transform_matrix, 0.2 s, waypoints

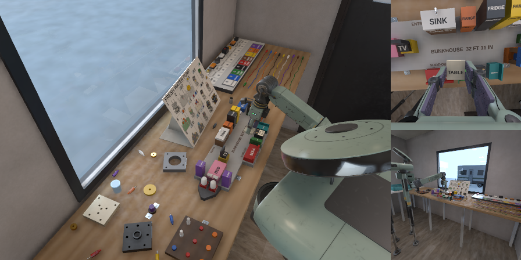R 579 -354 931, 14 4 -99, 26 -97 -1, 39. Base. Camera 70 491 1814, 53 -50 -69, -69 -72 0
matrix: 0.957 0.256 0.136 0.579 0.252 -0.967 0.043 -0.354 0.142 -0.007 -0.990 0.931; gripper: 0.039
base: 0.000 0.000 0.000

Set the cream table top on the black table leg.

matrix: 0.935 0.329 0.135 0.568 0.326 -0.944 0.045 -0.436 0.142 0.002 -0.990 0.888; gripper: 0.031
base: 0.000 -0.001 0.000
